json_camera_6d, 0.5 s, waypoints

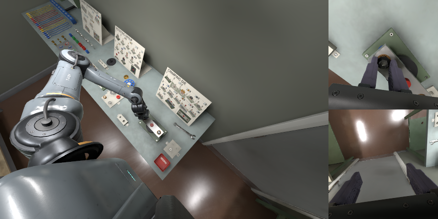R 495 371 200, 0 36 93, -71 -66 26, 94. L -153 59 846, 0 36 93, 99 12 -5, 25. Base. Head 45 69. Camera 931, 0 -36 -93
{"right": {"position": [0.495, 0.371, 0.200], "rotation": [-0.707, 0.660, -0.256, -0.708, -0.659, 0.256], "gripper": 0.094}, "left": {"position": [-0.153, 0.059, 0.846], "rotation": [0.125, -0.927, 0.354, 0.992, 0.116, -0.046], "gripper": 0.025}, "base": [0.000, 0.000, 0.000], "head": [0.784, 1.200]}

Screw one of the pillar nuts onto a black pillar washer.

{"right": {"position": [0.495, 0.371, 0.200], "rotation": [-0.707, 0.660, -0.256, -0.708, -0.659, 0.256], "gripper": 0.094}, "left": {"position": [-0.153, 0.060, 0.846], "rotation": [-0.848, -0.495, 0.190, 0.531, -0.791, 0.304], "gripper": 0.025}, "base": [0.000, 0.000, 0.000], "head": [0.781, 1.200]}
